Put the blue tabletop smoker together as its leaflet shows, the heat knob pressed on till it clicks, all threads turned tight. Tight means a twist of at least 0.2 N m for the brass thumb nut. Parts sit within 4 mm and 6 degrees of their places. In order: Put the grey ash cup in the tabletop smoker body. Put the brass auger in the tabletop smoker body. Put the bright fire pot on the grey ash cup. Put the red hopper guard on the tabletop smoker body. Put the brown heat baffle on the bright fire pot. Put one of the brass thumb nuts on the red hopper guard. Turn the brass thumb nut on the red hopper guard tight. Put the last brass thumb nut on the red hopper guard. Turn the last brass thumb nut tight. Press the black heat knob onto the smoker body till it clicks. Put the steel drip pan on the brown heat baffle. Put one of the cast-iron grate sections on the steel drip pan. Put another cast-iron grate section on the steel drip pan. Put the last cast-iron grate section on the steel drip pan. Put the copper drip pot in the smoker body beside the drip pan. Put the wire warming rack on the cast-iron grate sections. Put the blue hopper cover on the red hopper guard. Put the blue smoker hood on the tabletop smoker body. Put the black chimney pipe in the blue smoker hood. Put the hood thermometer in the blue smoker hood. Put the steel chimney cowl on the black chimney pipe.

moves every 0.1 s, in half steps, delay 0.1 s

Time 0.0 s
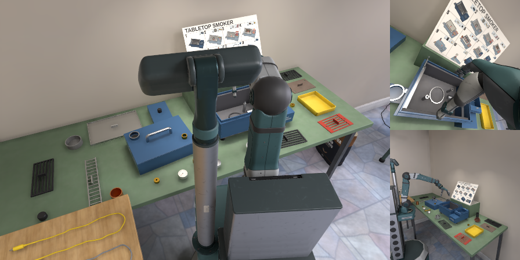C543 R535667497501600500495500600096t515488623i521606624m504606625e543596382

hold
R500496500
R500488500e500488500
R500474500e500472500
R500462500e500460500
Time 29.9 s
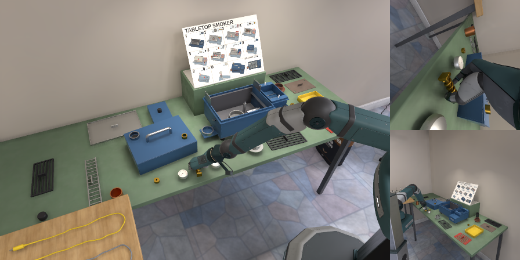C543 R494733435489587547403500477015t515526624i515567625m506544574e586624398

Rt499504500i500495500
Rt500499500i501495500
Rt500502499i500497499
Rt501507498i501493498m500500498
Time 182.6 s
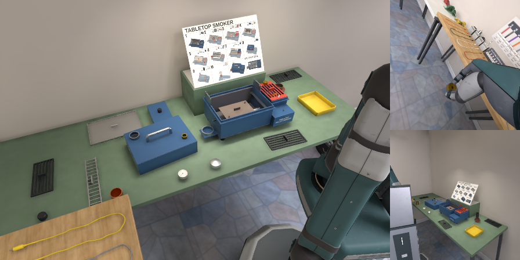C543 R542691277500600500443500418009t517529624i516563626m507545563e581562338

B507501491
B514501481
B523500469
R496502501 B532500457
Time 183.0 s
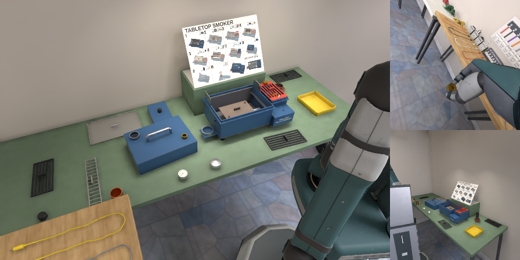C543 R536691278499600500441499419010t516529624i515562626m507545563e575562339

R499500502 B539499448
R499500502499502498500 B546498439
B552497431
B557497426
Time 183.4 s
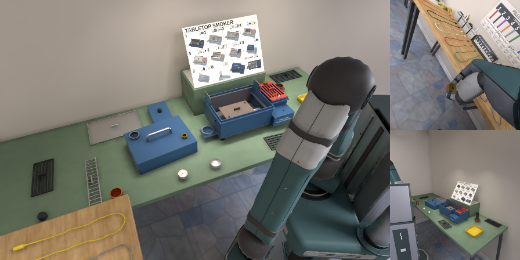C543 R503691292500600500428500431010t516529624i515562626m507545563e549562347

R498500501 B560496421
B562495418
B563495417
B562495420
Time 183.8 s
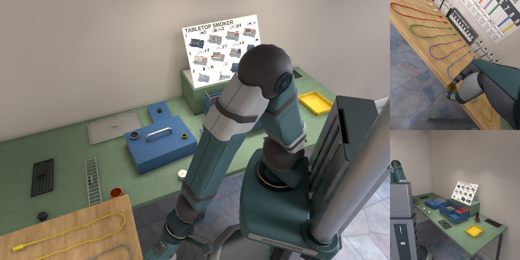C543 R462691320500600500414500449010t516529624i515562626m507545563e519562363

R501498502 B561495421
B558495426
B554496433
B549497440
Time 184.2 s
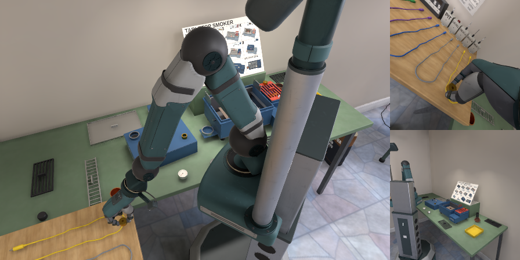C543 R432691353500600500405500468010t516529624i515562626m507545563e500562380

B543497447
R502498499 B535498456
B527498467
B519499478
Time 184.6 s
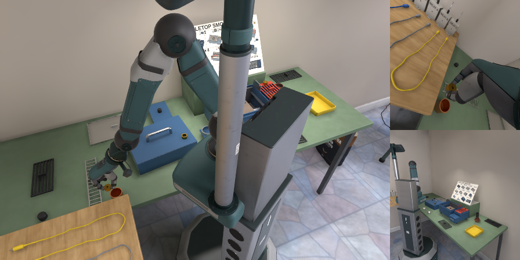C543 R413691383500600500401500484010t516529624i515562626m507545563e485562398

B510499489
R501500498
hold
hold
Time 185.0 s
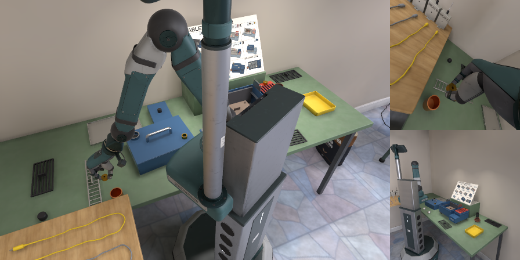C543 R409691391500600500401500488010t516529624i515562626m507545563e481562403

hold
R492494527500506500500 B500500500
R486488551500514500500
R485484576500520500500
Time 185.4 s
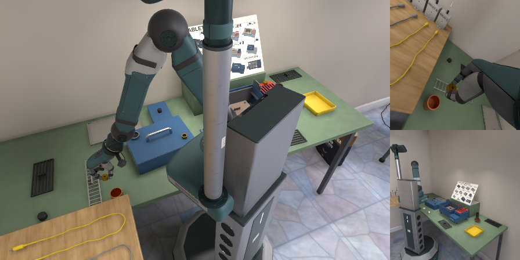C543 R409691393500600500401500490010t516529624i515562626m507545563e481562404

R483482593500524500500
R485480603500526500500
R491480610500526500500
R497478615502528499500
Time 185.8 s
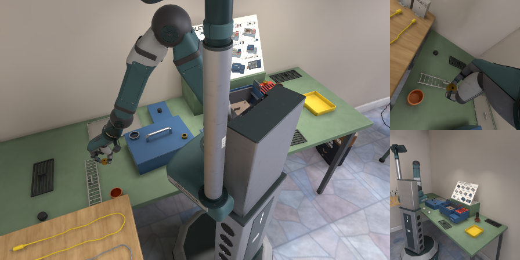C543 R405687410500600499400500507010t516529624i515562626m507545563e483561410

R503478615502528499500
R509480613502526499500
R513478614502526499500
R519478613502528499500
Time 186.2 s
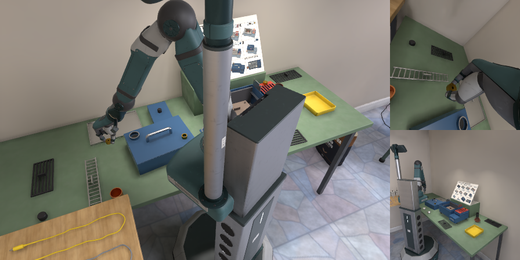C543 R405682436500600499404500529010t516529624i515562626m507545563e487560417

R525478613502528501500
R531478612502526501500
R537480610502526499500
R542480607501526498500
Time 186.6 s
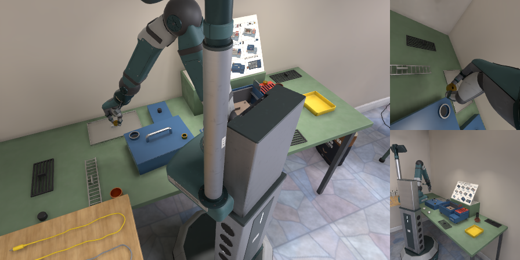C543 R409678456499600499411500545010t516529624i515562626m507545563e489560421

R548478605502526499500
R554478604502526499500
R557478601502526499500
R562478597502526499500
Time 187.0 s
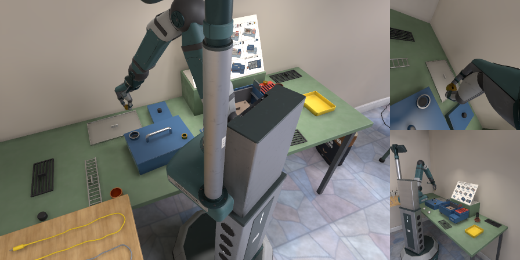C543 R418674477500600499421500561010t516529624i515562626m507545563e493559425

R566478595502526499500
R571478591500524500500
R576478588499524498500
R579478583502524499500
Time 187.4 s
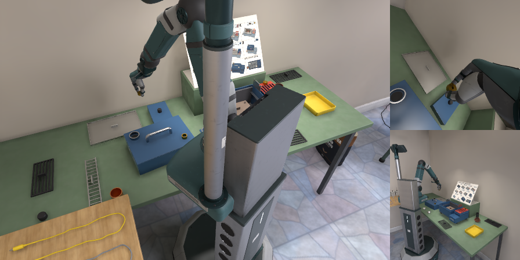C543 R432668499500600499436500576010t516529624i515562626m507545563e498559428

R583480580502524499500
R586480577500524500500
R589480572499524498500
R586480562502522499500
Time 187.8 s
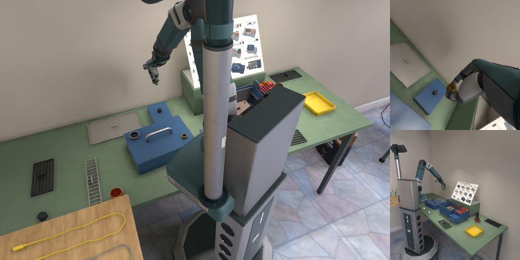C543 R446665513499600500448500586010t516529624i515562626m507545563e502559430

R577484550502518499500
R547490531500512500500
R520496513
hold
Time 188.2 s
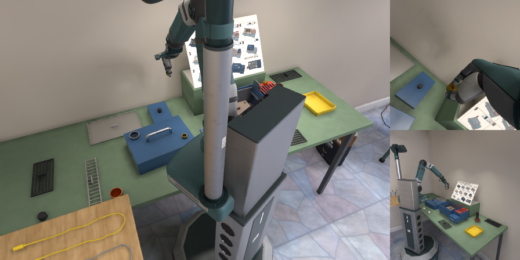C543 R460661523499600500460500592010t516529624i515562626m507545563e505559432

hold
hold
hold
R531494517500506500500
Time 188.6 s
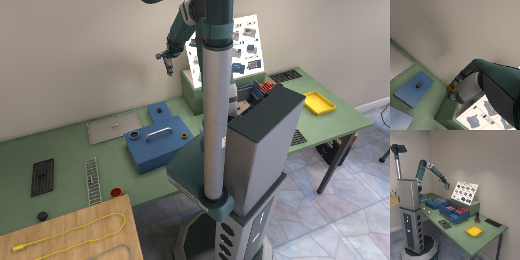C543 R461661523500600500461500592010t516529624i515562626m507545563e505559432

R562486533500514500500
R583484542500520500500
R593484546500522500500
R600490542500522500500
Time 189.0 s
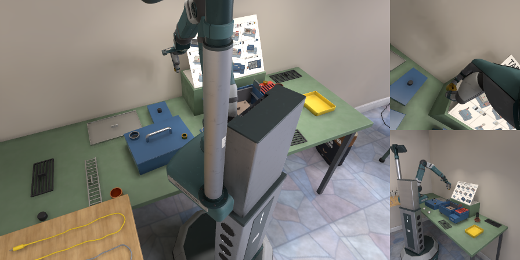C543 R472659529500600500469500595010t516529624i515562626m507545563e507559432

R603498539500522500500
R606508535502522499500
R609514530502522499500
R609518523499522498500
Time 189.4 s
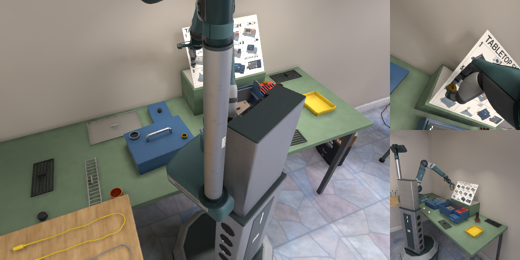C543 R492659538500600500486500599010t516529624i515562626m507545563e511559436

R611522521499522498500
R610522517500522500500
R610522511500522500500
R611522504502522499500
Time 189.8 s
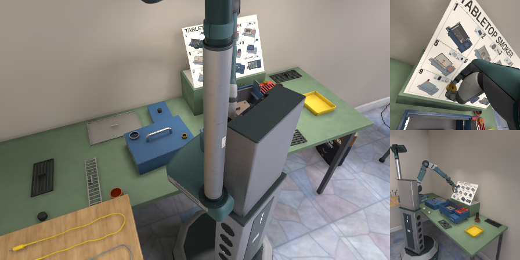C543 R514663542500600499502501600010t516529624i515562626m507545563e516561440

R612524500502522499500
R611524496499522498500
R610522494499522498500
R609522488499522498500
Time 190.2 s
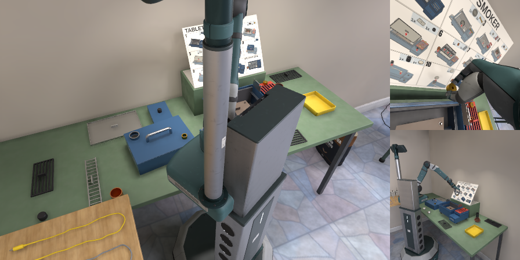C543 R537668543499600500519500598010t516529624i515562626m507545563e522563444

R609522482501522498500
R608522478501522498500
R607522474499520498500
R606524470499520498500
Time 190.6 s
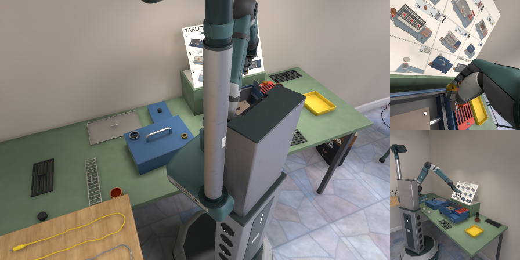C543 R562673540500600500536500593010t516529624i515562626m507545563e532566447

R605522467500522500500
R604522463500522500500
R601524459499520498500
R592532458499518498500
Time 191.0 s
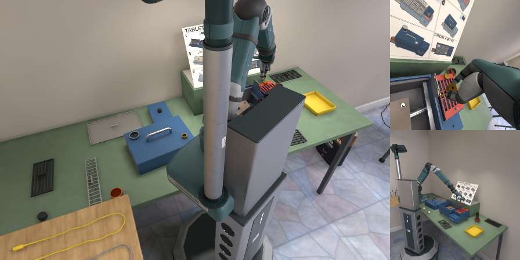C543 R581678534499600500549500587010t516529624i515562626m507545563e538568448

R580540459499516498500
R560550468499512498500
R538552480502508499500
R520542489
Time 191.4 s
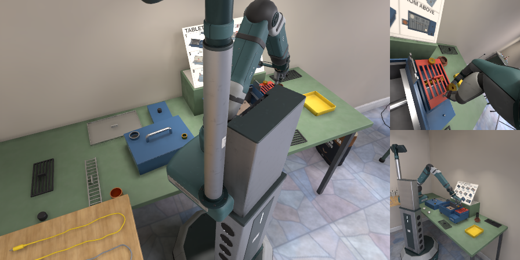C543 R597686527500600500559500581010t516529624i515562626m507545563e546573450

R508530492500502500500
R503516495
hold
hold
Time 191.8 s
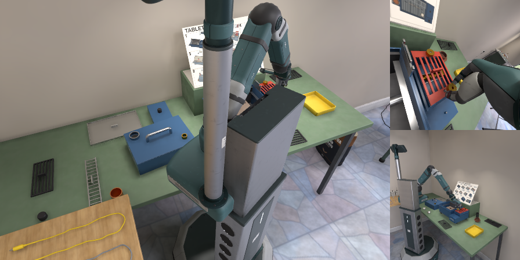C543 R600693525500600500561500580010t516529624i515562626m507545563e550576453

hold
R500508500499496498500
R499516502499494496500
R499522502499496496500
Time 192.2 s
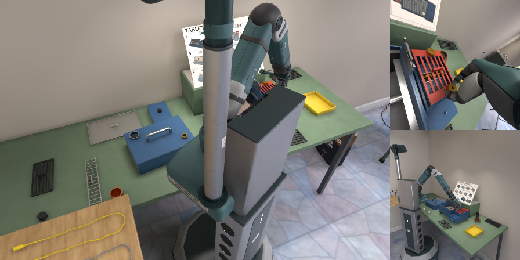C543 R600695525501600500559500581010t516529624i515562626m507545563e550576453

R500520500499498498500
R500512500
R500504500
hold
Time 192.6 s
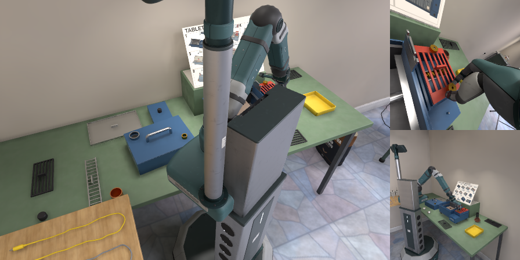C543 R600698526502600499558499581010t516529624i515562626m507545563e551578455

hold
Rt501508498i502492498m500500501
Rt500496500i500504500m500500502
Rt498495500i501505500m500500503
R500500500t493497500i506503500m500500503
Rt488502500i512498500
Rt486506500i514494500m500500502
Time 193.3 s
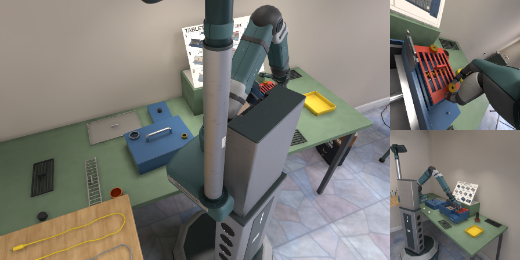C543 R600698525502600499558499581016t514525624i517566626m507545566e551578455

Rt490508500i509492500
Rt499510500i501490499m500500502
Rt508514498i494486496
Rt512516497i491484494
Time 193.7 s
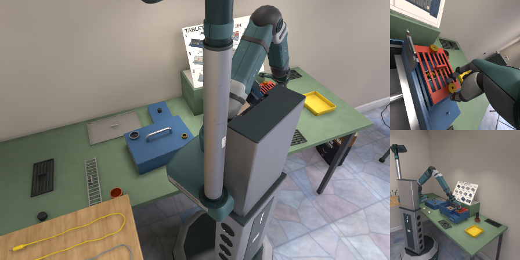C543 R600698525502600499558499581004t501532624i530558626m507545568e551578455

Rt514510499i493488496
Ri494488495
Rt514510498i495488495m500500501
Rt514512496i494487494
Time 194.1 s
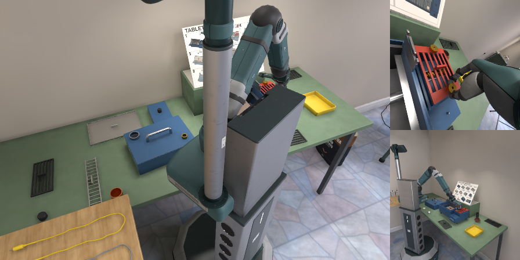C543 R600698525502600499558499581003t504533625i527557626m507545569e551578455

hold
Rt514515495i494486494
hold
Rt512517494i496484493
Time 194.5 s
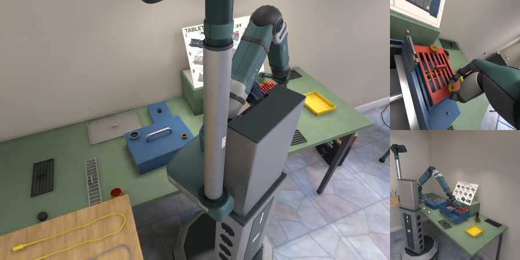C543 R600698526502600499558499581008t508530625i522560626m507545570e551578455

Ri498484494
Rt504499499i497501499
Rt501496500i499504500
Rt500496500i500504500
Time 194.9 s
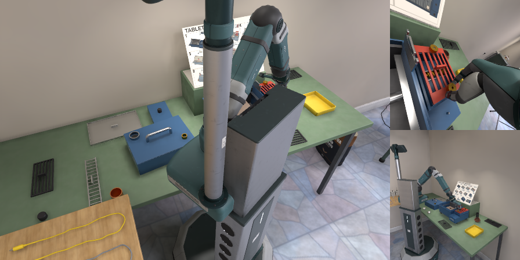C543 R600698525502600499558499581011t515528624i516562626m507545570e551578455

Rt496498500i504503500
Rt490501500i509499500
Rt486505500i513495500
Rt487507500i512493500
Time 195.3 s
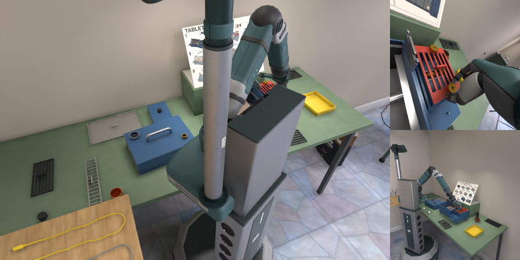C543 R600698525502600499558499581016t511525624i519566626m507545570e551578455

Rt495509500i505492499
Rt505512499i497488497
Rt512516498i492484495
Rt515511499i493487496
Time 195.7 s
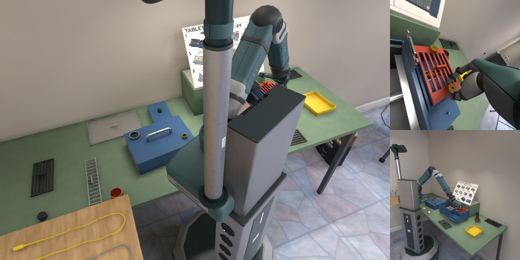C543 R600698525502600499558499581002t502534625i529557625m507545570e551578455

Rt514510498
Ri494488495
Rt514512497i494487494
Rt513513496i493487494
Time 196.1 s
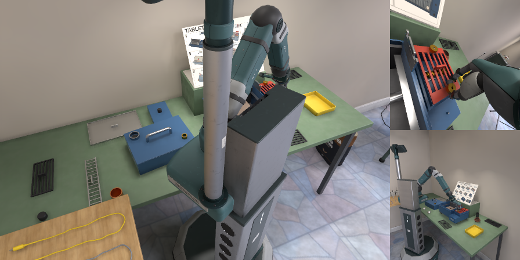C543 R600698525502600499558499581004t504532625i527558626m507545570e551578455

Rt514514495
Rt514515495i494486494
Rt513517494
hold
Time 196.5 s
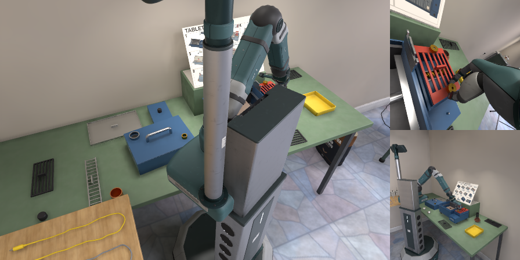C543 R600698526502600499558499581009t509529625i521561626m507545570e551578455

Rt504500499i497500499
Rt502498499i498503499
Rt501496500i498504500
Rt499497500i502503500
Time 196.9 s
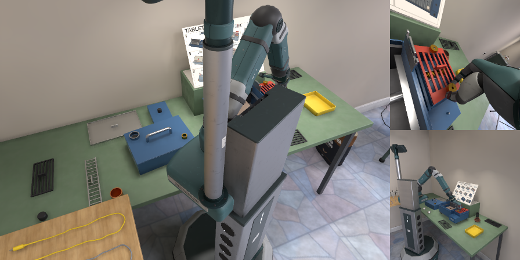C543 R600698526502600499558499581012t515527624i516564626m507545570e551578455

Rt493499500i508500500
Rt487503500i512497500
Rt486507500i513494500
Rt492508500i508493500
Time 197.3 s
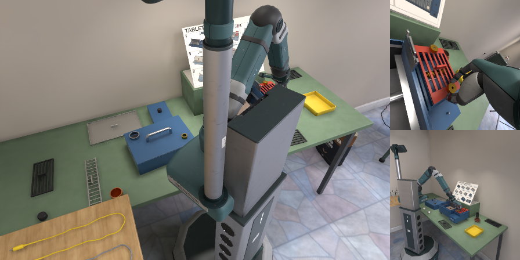C543 R600698525502600499558499581015t509525624i523565626m507545570e551578455

Rt501511499i500489498
Rt509515498i493485495
Rt512516497i491484494
Rt514510499i493488496
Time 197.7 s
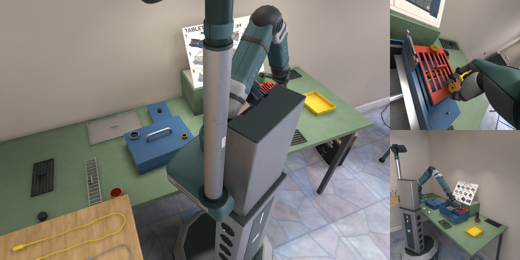C543 R600698525502600499558499581002t502534624i529557625m507545570e551578455

Rt514510498
Rt514511498i495488495
Rt514513496i495487494
Ri494486493
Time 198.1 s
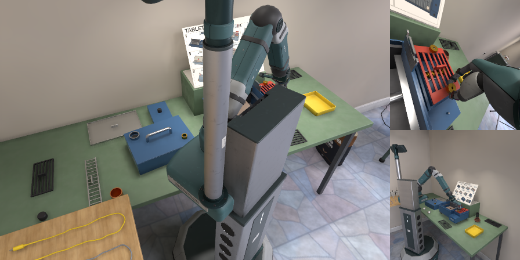C543 R600698525502600499558499581005t505532625i526559626m507545570e551578455

Rt513515495
Rt513516495i495485494
Rt512518494
hold
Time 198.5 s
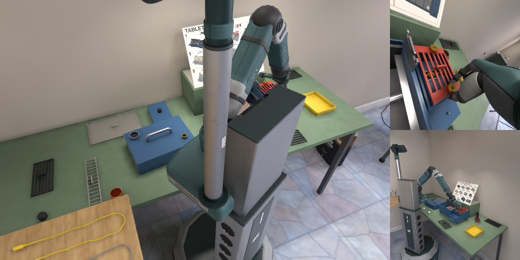C543 R600698526502600499558499581009t510529625i520561626m507545570e551578455

Rt503499499i498501499
Rt501496500i499504500
Rt499496500i500504500
Rt495498500i505502500
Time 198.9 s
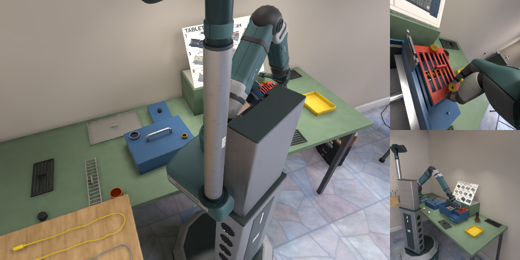C543 R600698525502600499558499581013t515527624i516564626m507545570e551578455

R500500500t489502500i511498500
Rt486506500i514495500
Rt489508500i511493500
Rt497509499i503491499
